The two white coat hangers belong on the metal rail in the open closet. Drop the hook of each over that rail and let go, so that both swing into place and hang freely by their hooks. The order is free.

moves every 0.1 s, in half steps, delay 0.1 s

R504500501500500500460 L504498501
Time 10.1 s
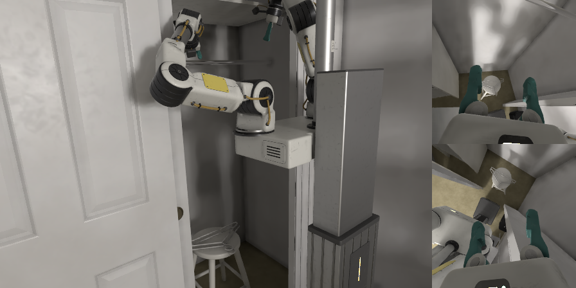C513 R559460572472595517523490597072e575453496 L475478529487549586597489521072e472501423

R497514503500498500460
R487534508503496499460
R474558515505492497500
R464580520505490497460
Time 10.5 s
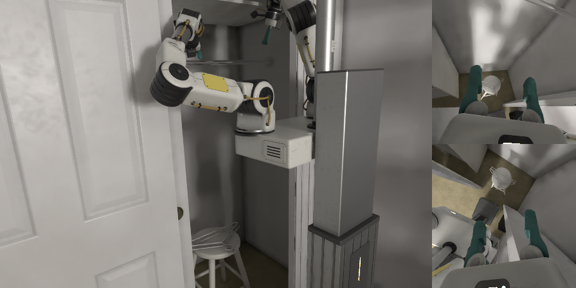C513 R557465573472595517521488597056e574453495 L475478529487549586597489521072e472501423

R459594523505488497469e488510486
R459596523506488495500e491508489
R460598521508488496500e492506493
R462598520508488496500 L504498499
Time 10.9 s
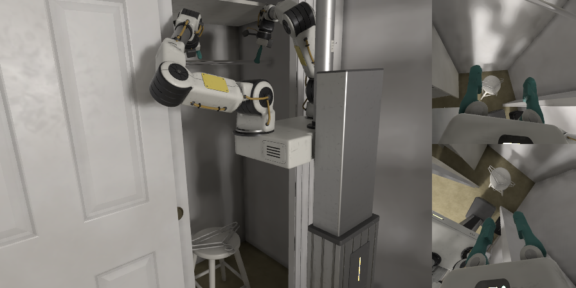C513 R548485578474595518512485598029e571455493 L475478529487549586597489521072e472501423

R463598518508488496500
R461600517508488496500
R462598515507488498500e490502513
R465600512507488498500e490500518
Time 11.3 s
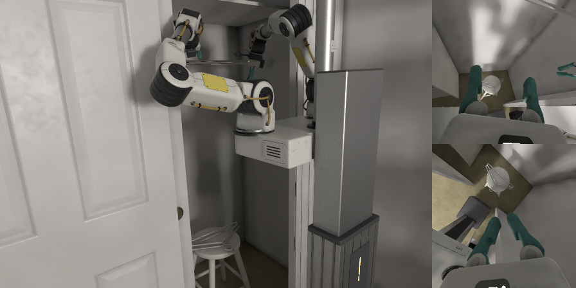C513 R539506582475595520503480598012e569456494 L475478529487549586597489521072e472501423

R467602511508486496500e487502523
R467602511508486496500
R466602508508488496500
R467602504507488498500
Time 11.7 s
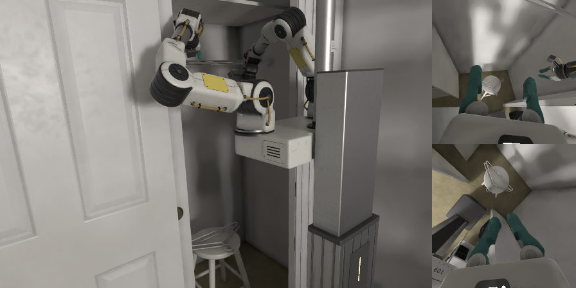C513 R531528584476595521493476597012e565457500 L475478529487549586597489521072e472501423

R470602503507486498500
R472604502509486499500
R473604500509488497500
R473604498508486496500
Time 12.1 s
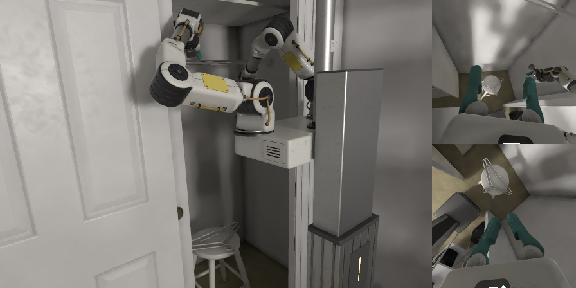C513 R524550585477594524484472595012e557462506 L475478529487549586597489521072e472501423

R474604496507486498500
R475604494507486498500
R476606490508486496500e456556526
R476606490507486498500e457562524
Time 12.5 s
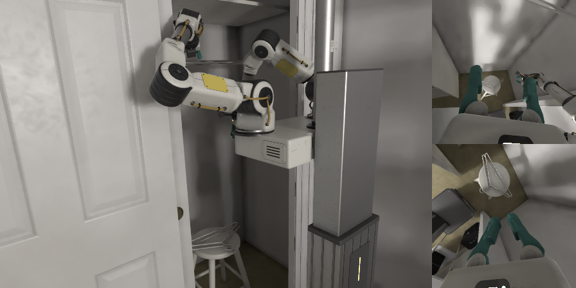C513 R518572585478594526474468591012e548471513 L475478529487549586597489521072e472501423

R478604489507486498500
R481604488507488498500
R482606484508488496500
R483604482508486496500
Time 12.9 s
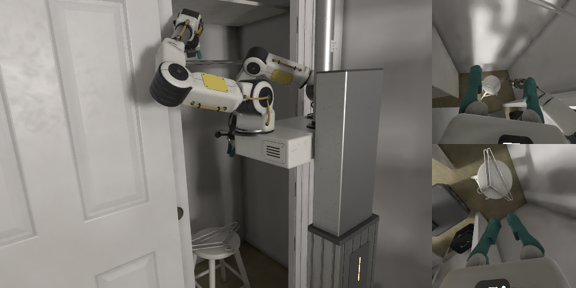C513 R514595582478593528464465587012e540485518 L475478529487549586597489521072e472501423

R481606479505486497500
R483604480505486497500
R484604478507486498500
R486598479507486498500
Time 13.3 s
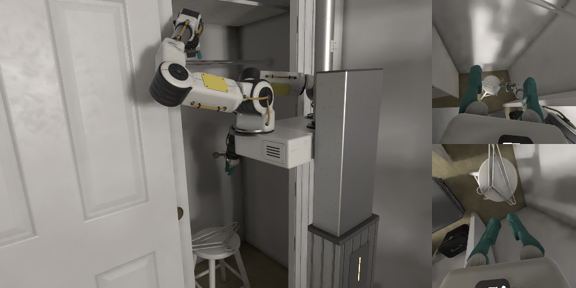C513 R510617579479593530455463581012e534503519 L475478529487549586597489521072e472501423

R488584479505488497500
R493564483504492499500
R495538488
R497514495502498501500
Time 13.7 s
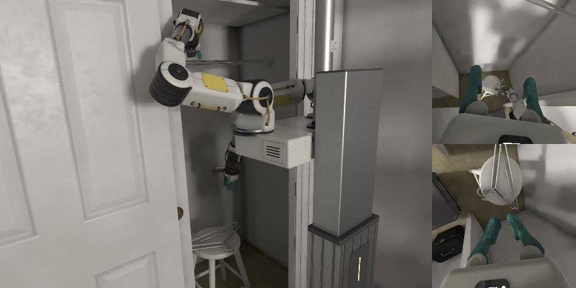C513 R508634575479592532449462577012e533521516 L475478529487549586597489521072e472501423

hold
R502498501
hold
R503500499 L503500499
R503506499e501510498 L503506499e500510500
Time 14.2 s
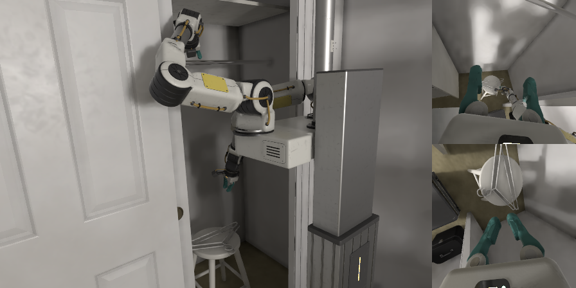C513 R507635575478592532448461576012e533523516 L475478529487549586597489521072e472501423

R503516499e501518498 L504516499e500518500
R502524501e500526500 L504524499e500526500
R502530501e499532502 L504530499e500532500
R502538501e499538502 L504536499e500540500
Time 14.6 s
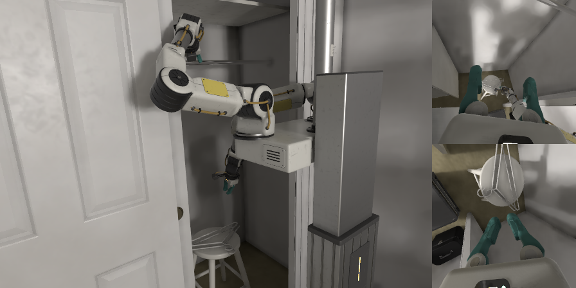C513 R507639575478592532448461576012e534526515 L475482529487549586597489521072e472504423

R503544499e500546500 L504544499e500546500
R503550499e502552501 L503550499e501550498
R503546499e501548503 L503548499e501546498
R502538501e499538502 L504538499e500540500
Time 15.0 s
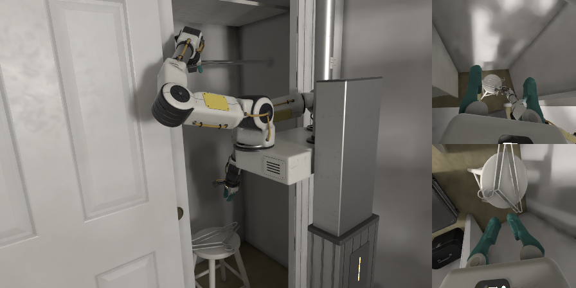C513 R507649575478592532448461576012e534536516 L475493529487548586597489521072e472513422

R502538501e500540500 L504538499e499540502
R503538499e500540500 L504538499e499540502
R503536499e500538500 L504536499e500538500
R503534499e500536500 L504534499e500536500
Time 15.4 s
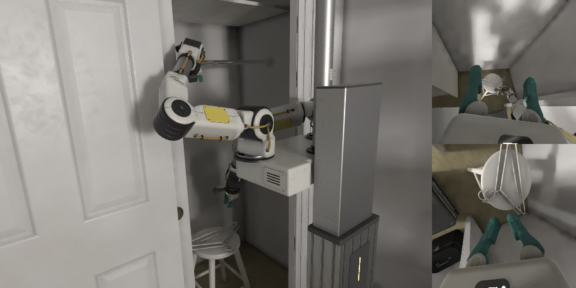C513 R507657575478592532448461576012e534545516 L475501529487549586597489521072e472522422

R503532499e500534500 L504532499e500534500
R502532501e500534500 L504532501e500534500
R502536501e499538502 L504536501e500538500
R502538501e499540502 L503538499e500542500
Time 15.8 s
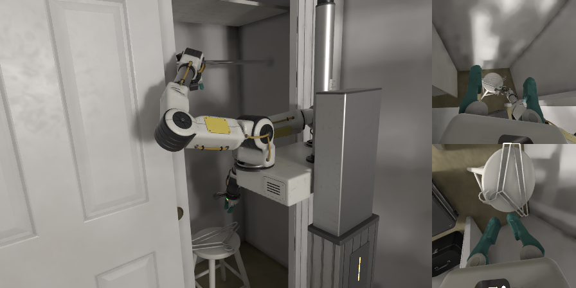C513 R507665575478592532448461576012e534552516 L475508529487549586597489521072e472529422

R503538499e500538500 L503538499e500542500
R503538499e500538500 L504536499e500540500
R503538499e500540500 L504538499e499540502
R502538501e500540500 L504538499e500542500
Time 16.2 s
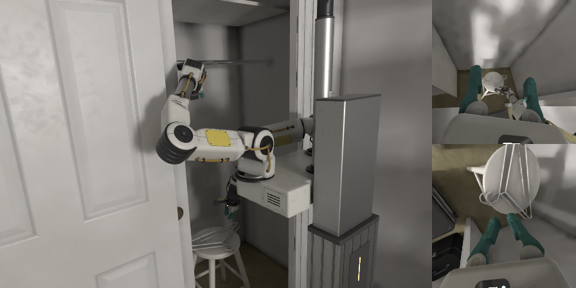C513 R507673575478592532448461576012e534560516 L475517529487549586597489521072e472538422

R502540501e500542500 L503540499e500544500
R503540499e500542500 L503540499e500544500
R503538499e500540500 L504538499e500542500
R503540499e500542500 L504540499e500542500
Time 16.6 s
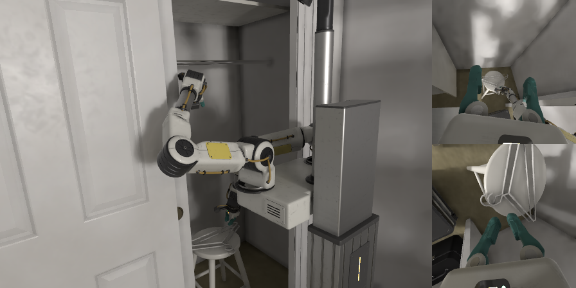C513 R507682575478592532448461576012e534569516 L475526529487549586597489521072e472547422

R502540501e500542500 L504538499e500542500
R502544501e499544502 L502542501e500544500
R502542501e499544502 L502542501e500546500
R503544499e500546500 L503544499e500548500
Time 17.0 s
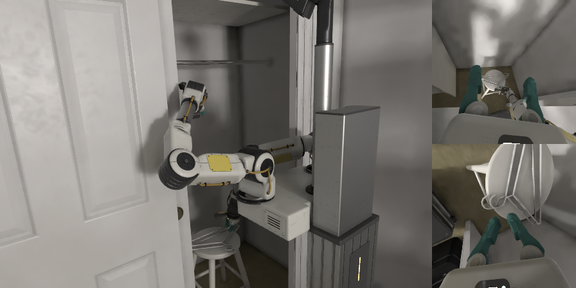C513 R507691575478592532448461576012e534578516 L475535529487549586597489521072e472555422

R501542498e500544500 L504542499e500546500
R503546499e500548500 L504546499e500546500
R502544501e500546500 L504544499e500546500
R502542501e500544500 L503542499e500546500
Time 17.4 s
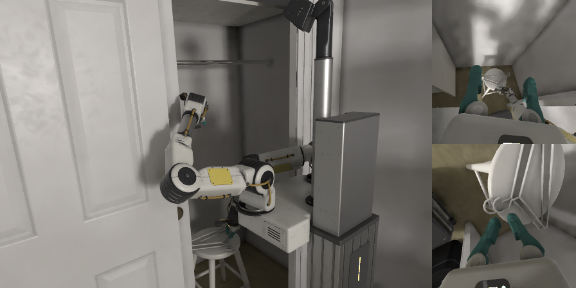C513 R507701575478592532448461576012e534588516 L475544529487549586597489521072e472565422

R502540501e500542500 L503540499e500544500
R502538501e500540500 L504536501e499540502
R501530498e498534499 L504530501e499536504
R501522498e498524499 L503522499e499530502
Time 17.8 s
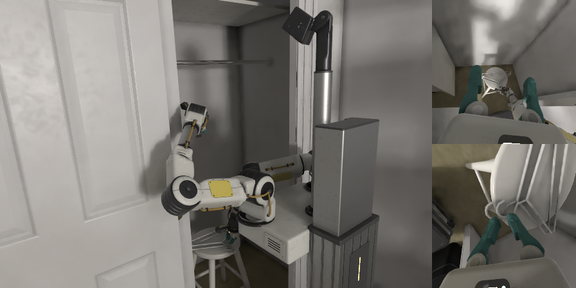C513 R507710575478592532448461576012e534597516 L475553529487549586597489521072e472574422

R500512500 L503514499e500518500
R502506501
hold
hold
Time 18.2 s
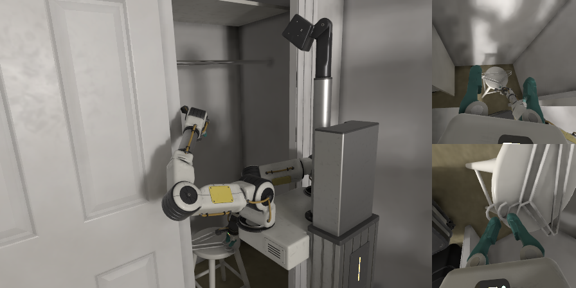C513 R507712575478592532448461576012e533600515 L475555529487549586597489521072e472578423

hold
R506510500493498496500
R510518503486498491500
R506522506480500490500
R506524508481500488500
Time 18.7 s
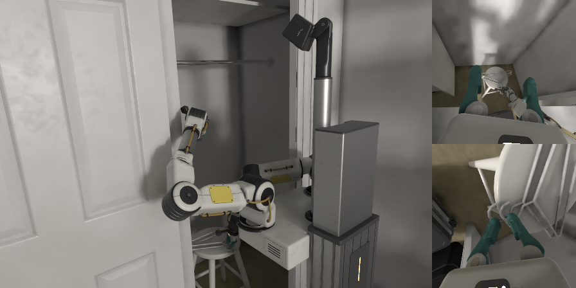C513 R508714575481594528446466577012e534599522 L475555529487548586597489521072e472578423

R508526507485500489500
R507528504488498492500
R503526503493500496500
R501524503
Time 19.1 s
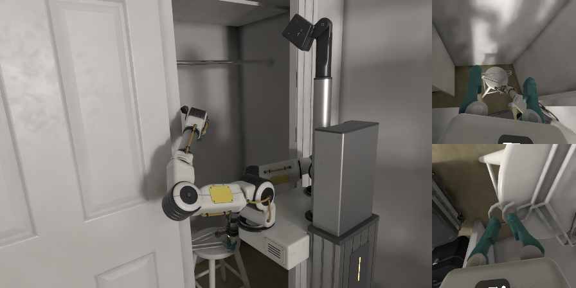C513 R509720576488598516444480581012e536605528 L475556529487549586597489521072e472578423

R499520502
R499518504
R499510502
hold
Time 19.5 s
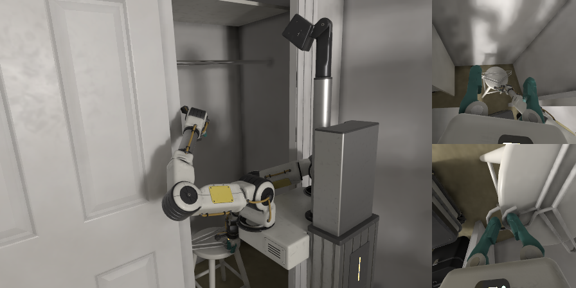C513 R509725577489598515445481581012e538611528 L475556529487549586597489521072e472578423

hold
R502498501500500500488
hold
hold
hold
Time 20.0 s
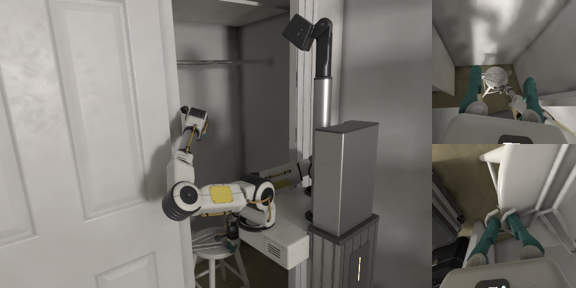C513 R509725577489598515444481581009e538612528 L475556529487549586597489521072e472578423

hold
hold
R500496500
R499482502
R499464504501500503500
